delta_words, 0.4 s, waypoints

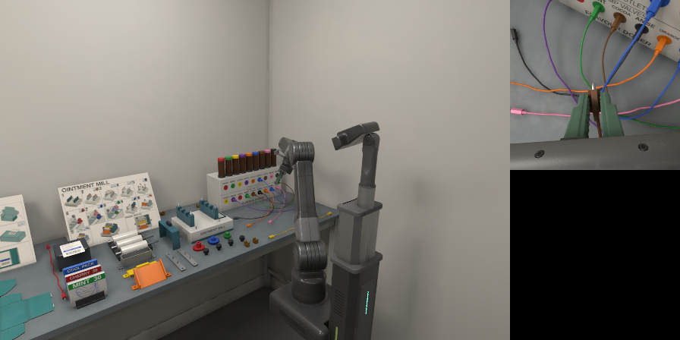R 128 554 1745, -44 89 13, 31 1 95, 12. Base. Camera 732, 0 27 96, 100 1 0

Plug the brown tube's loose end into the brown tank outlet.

R left 11 down 8 away 92 cw 26 close 12 B500500500
